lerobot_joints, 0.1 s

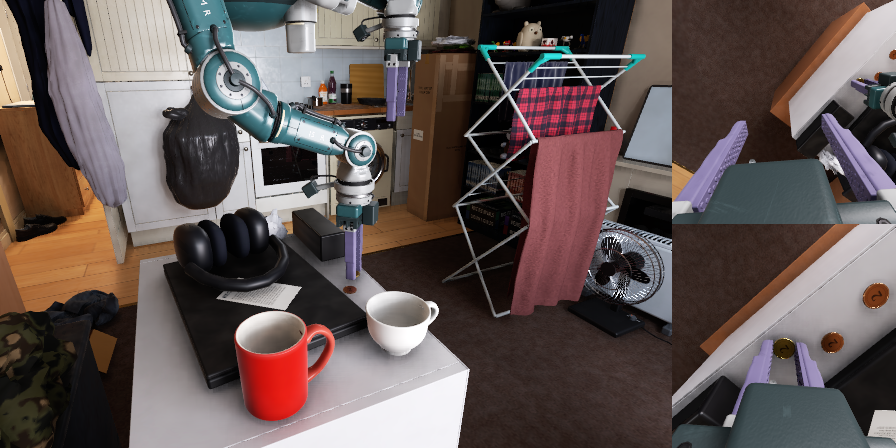R joints 11 5 -52 66 12 -69 47, 219 -58 863, 0 0 -100, 0 -100 0, 23. L joints 65 48 -81 131 71 -93 81, 241 145 1128, 0 0 -100, 0 -100 0, 80. Torso joints 806. Camera 425 -673 1214, -34 86 -37, 93 36 -1
{"right_j1.pos": 10.5, "right_j2.pos": 4.7, "right_j3.pos": -51.8, "right_j4.pos": 66.0, "right_j5.pos": 11.9, "right_j6.pos": -69.2, "right_j7.pos": 46.7, "right_grip.pos": 29, "left_j1.pos": 64.6, "left_j2.pos": 48.1, "left_j3.pos": -81.3, "left_j4.pos": 131.2, "left_j5.pos": 70.5, "left_j6.pos": -93.1, "left_j7.pos": 81.3, "left_grip.pos": 100, "t1.pos": 806.2}

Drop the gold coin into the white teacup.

{"right_j1.pos": 9.3, "right_j2.pos": 6.5, "right_j3.pos": -50.6, "right_j4.pos": 72.9, "right_j5.pos": 11.7, "right_j6.pos": -74.0, "right_j7.pos": 49.1, "right_grip.pos": 23, "left_j1.pos": 64.6, "left_j2.pos": 48.1, "left_j3.pos": -81.3, "left_j4.pos": 131.2, "left_j5.pos": 70.5, "left_j6.pos": -93.1, "left_j7.pos": 81.3, "left_grip.pos": 100, "t1.pos": 806.2}
